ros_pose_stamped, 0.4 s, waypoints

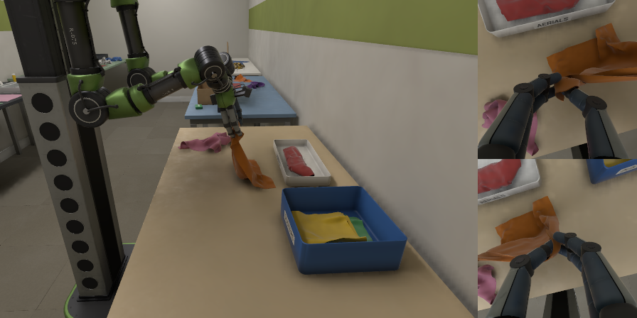R 475 -151 212, 26 -5 -96, -20 -98 0, 0, tips 0 -5 146, 12 2 147, -12 5 147. L 489 84 170, 32 -12 -94, -35 -94 0, 0, tips 0 6 145, 12 -2 147, -12 -2 146. Base. Camera 438 -1074 524, 5 91 -40, 100 -5 0
right_pose: {position: {x: 0.4750, y: -0.1507, z: 0.2115}, orientation: {x: 0.986, y: -0.099, z: 0.135, w: 0.012}}
right_gripper: {position: 0.0000}
right_thumb: {thumb_x: 0.0000, thumb_y: -0.0054, thumb_z: 0.1462}
right_index: {index_x: 0.0115, index_y: 0.0022, index_z: 0.1472}
right_middle: {middle_x: -0.0115, middle_y: 0.0047, middle_z: 0.1474}
left_pose: {position: {x: 0.4895, y: 0.0839, z: 0.1704}, orientation: {x: 0.969, y: -0.176, z: 0.169, w: 0.032}}
left_gripper: {position: 0.0000}
left_thumb: {thumb_x: 0.0000, thumb_y: 0.0056, thumb_z: 0.1447}
left_index: {index_x: 0.0115, index_y: -0.0023, index_z: 0.1475}
left_middle: {middle_x: -0.0115, middle_y: -0.0024, middle_z: 0.1458}
base: {forward: 0.0000, left: 0.0000, turn_left: 0.000}

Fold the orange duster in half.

right_pose: {position: {x: 0.4205, y: -0.1530, z: 0.1566}, orientation: {x: 0.987, y: -0.096, z: 0.130, w: 0.012}}
right_thumb: {thumb_x: 0.0000, thumb_y: 0.0242, thumb_z: 0.1269}
right_index: {index_x: 0.0115, index_y: -0.0219, index_z: 0.1334}
right_middle: {middle_x: -0.0115, middle_y: -0.0195, middle_z: 0.1338}
left_pose: {position: {x: 0.4473, y: 0.0824, z: 0.1333}, orientation: {x: 0.975, y: -0.166, z: 0.143, w: 0.025}}
left_thumb: {thumb_x: 0.0000, thumb_y: -0.0212, thumb_z: 0.1280}
left_index: {index_x: 0.0115, index_y: 0.0216, index_z: 0.1334}
left_middle: {middle_x: -0.0115, middle_y: 0.0175, middle_z: 0.1349}
base: {forward: -0.0001, left: 0.0001, turn_left: 0.000}
